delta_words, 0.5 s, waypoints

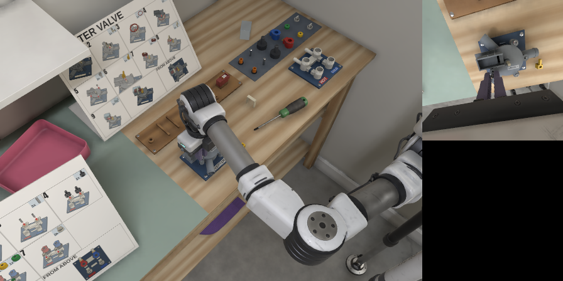R -29 848 509, 1 100 0, 71 0 71, 8. Base. Camera 931, 0 84 55, 100 0 0

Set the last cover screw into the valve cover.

R down 10 away 1 close 8
